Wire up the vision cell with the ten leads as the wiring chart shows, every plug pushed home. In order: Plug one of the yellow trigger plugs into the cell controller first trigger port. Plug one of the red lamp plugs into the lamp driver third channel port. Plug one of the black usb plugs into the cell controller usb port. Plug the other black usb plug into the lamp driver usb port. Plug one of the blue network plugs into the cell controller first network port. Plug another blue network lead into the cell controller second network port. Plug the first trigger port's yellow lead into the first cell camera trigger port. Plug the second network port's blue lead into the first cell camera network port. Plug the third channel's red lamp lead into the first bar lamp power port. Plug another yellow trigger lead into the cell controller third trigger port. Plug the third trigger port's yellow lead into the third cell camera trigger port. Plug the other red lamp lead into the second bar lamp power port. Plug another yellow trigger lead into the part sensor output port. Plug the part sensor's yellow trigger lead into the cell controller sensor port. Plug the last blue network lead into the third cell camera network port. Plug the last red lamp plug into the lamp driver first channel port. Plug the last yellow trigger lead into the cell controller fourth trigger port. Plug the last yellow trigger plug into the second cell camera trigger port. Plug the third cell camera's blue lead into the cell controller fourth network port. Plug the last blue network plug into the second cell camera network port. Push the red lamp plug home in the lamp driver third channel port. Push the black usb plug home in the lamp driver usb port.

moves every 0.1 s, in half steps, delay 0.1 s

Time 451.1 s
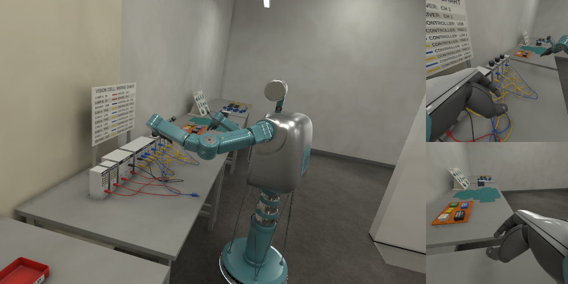C518 R514631742450576540564502577016t515525624i515569625m507543574e587623691 L456611583553575540561500421012t515472625i515434625m506457574e508591517

hold
hold
hold
hold
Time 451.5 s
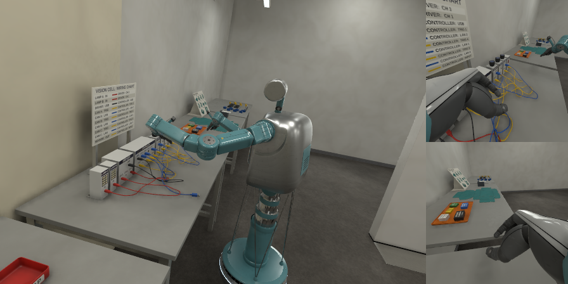C518 R513631741450576541564502577016t515525624i515569625m507543574e588623691 L455612582553574541561500421012t515472625i515434625m506457574e508591517

hold
R506498501500494500500 L508512487500504500500t500502500i500498500
R512496504500486500500 L521524474500510500500t500503500
R520494506500478500500 L531536460500516500500
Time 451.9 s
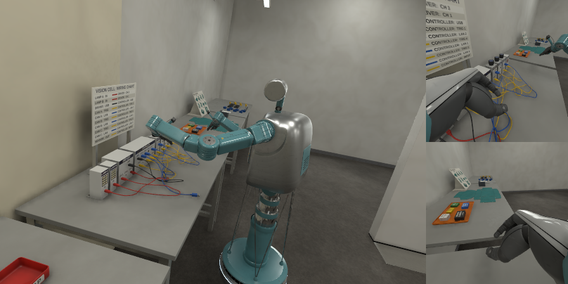C518 R514631741449576539562501578016t515525624i515569625m507543574e588623692 L457613580554574539559500419013t515473625i515433625m506457574e509591517

R526492507500472500500 L538546449500520500500
R530490509500468500500 L544554440500524500500
R532488508500466500500 L549560437500526500500
R533488510500464500500 L550562434500526500500
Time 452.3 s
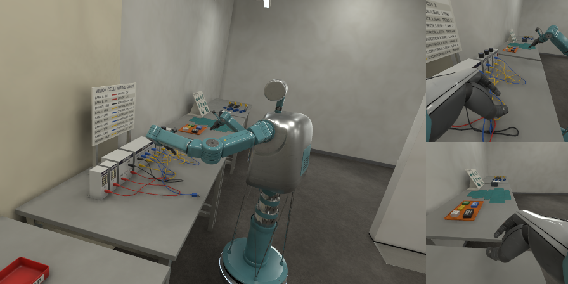C518 R520629742442576528544501590016t515525624i515569625m507543574e598628697 L465624569559575531546500411016t515475625i515432625m506456574e513592511

R533488510500464500500 L551562433499526498500
R533488510501464502500e565506534 L551562433499528498500
R532488508501462502500 L553562434500528500500
R531488511500462500500 L553564439500528500500
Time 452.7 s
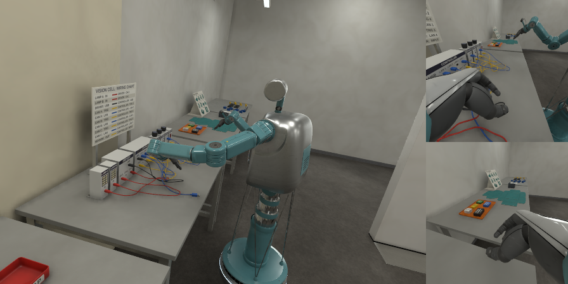C518 R526626744436576512519501598016t515525624i515569625m507543574e611631703 L477637554564574519528500404016t515475625i515432625m506456574e518593506

R531488511500464500500 L551566443499526498500
R531488511500464500500 L544564457499522498500
R531488511498464501500 L537556473498518501500
R531488511498464501500 L527544487498512501500
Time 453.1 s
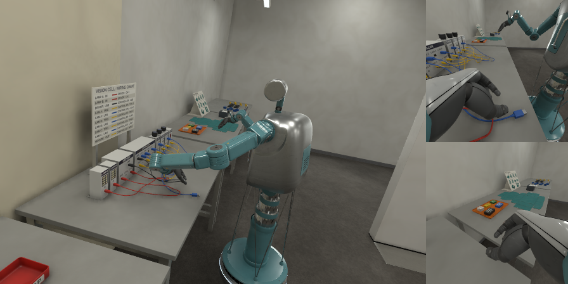C518 R533624745435576494492501600016t515525624i515569625m507543574e624630709 L487651543567574508511500401016t515475625i515432625m506456574e520595503

R530488509500464500500 L517532496
R530488509500464500500 L507518500
R530488509500464500500 L503506501
R530488509499464503500
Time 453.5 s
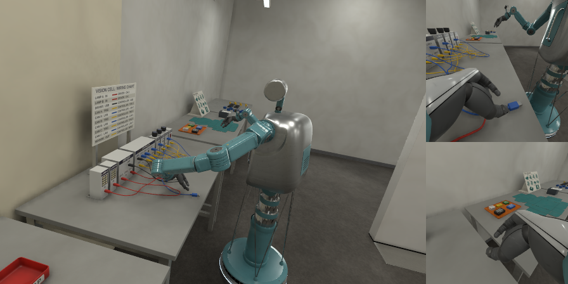C518 R539621746439576477466501594016t515525624i515569625m507543574e634626714 L490656542567574505508500400016t515475625i515432625m506456574e521597503

R530488509498464501500
R530490509498464501500
R528488510500464500500
R528488510500464500500
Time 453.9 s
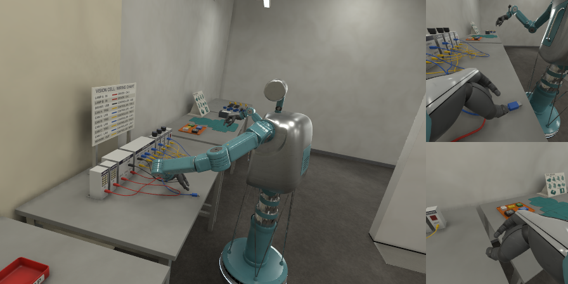C518 R546619748446575461442501582016t515525624i515569625m507543574e641622717 L490656542567574505508500400016t515475625i515432625m506456574e521597503

R527486508500462500500
R529488507498462501500
R530488509498464501500
R527488508500464500500
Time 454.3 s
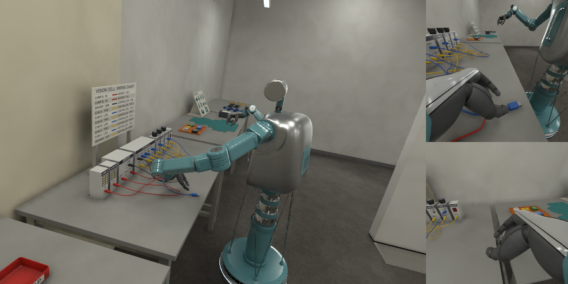C518 R553616749459575448422501563016t515525624i515569625m507543574e642617721 L490656542567574505508500400016t515475625i515432625m506456574e521597503

R527488508500464500500
R527488508500464500500
R526490507500464500500
R523490506500468500500
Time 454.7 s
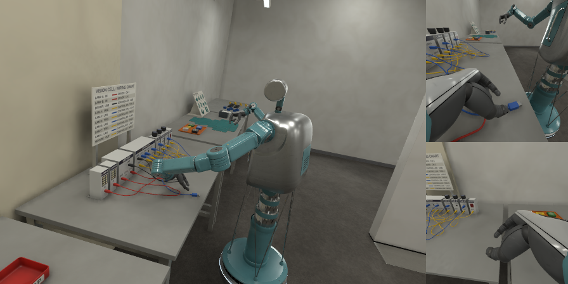C518 R559613750474574439408500540016t515525624i515569625m507543574e639611724 L490656542567574505508500400016t515475625i515432625m506456574e521597503

R519492504500474500500
R514492503500482500500
R508496502500488500500
R506498501
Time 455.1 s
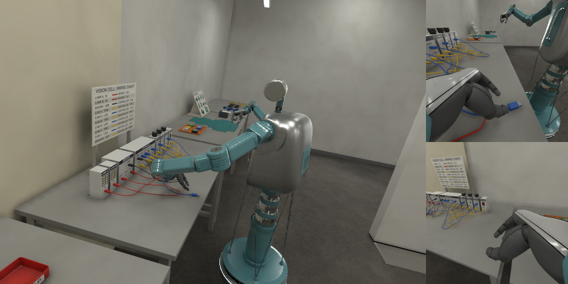C518 R563612751484574435403500524016t515525624i515569625m507543574e634606727 L490656542567574505508500400016t515475625i515432625m506456574e521597503

hold
hold
hold
L514504500e503484491
L530510502
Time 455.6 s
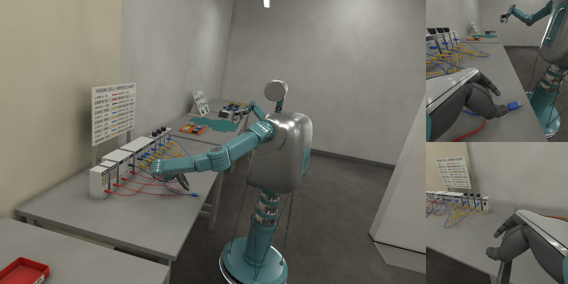C518 R564612751485574435402500522016t515525624i515569625m507543574e634605727 L490656542567574505508500400016t515475625i515432625m506456574e521597503

L539520501
L540530502500502500500
L527534501
L513534501
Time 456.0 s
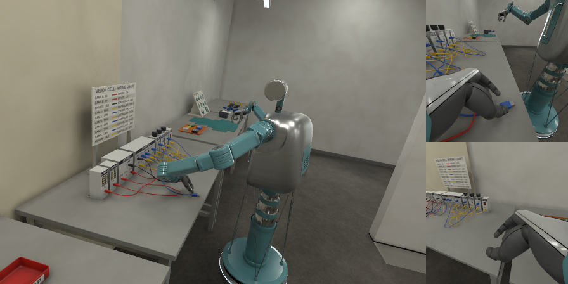C518 R564612751485574435403500522016t515525624i515569625m507543574e634605727 L496659542567574505507500400016t515475625i515432625m506456574e524593500

L504528499
L502520499
L500510500
hold
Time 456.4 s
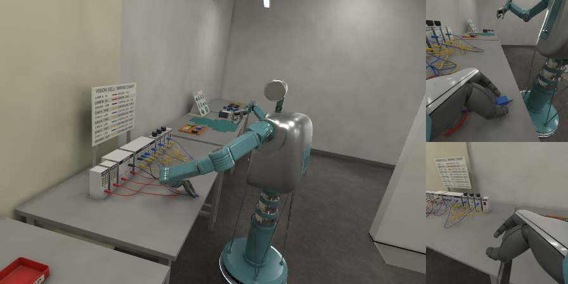C518 R564612751485574435403500522016t515525624i515569625m507543574e634605727 L499666542567574504507500400016t515475625i515432625m506456574e524596500

hold
Lt499496500i500502500
Lt499494500i500504500
hold
Lt499495500i500504500
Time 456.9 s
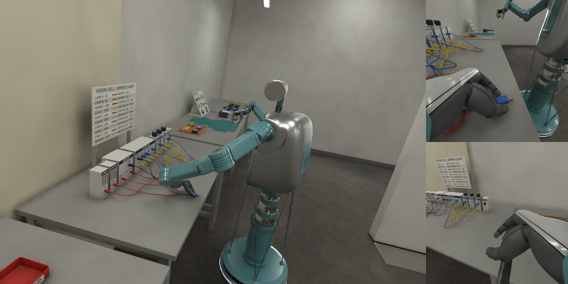C518 R564612751485574435403500522016t515525624i515569625m507543574e634605727 L499666542567574504507500400012t517472625i516434625m506456574e524597501

Lt499493498i500506499m500500499
Lt500481493i502518494m500500497
Lt502471488i505527488
Lt503468485i506532484m500500497
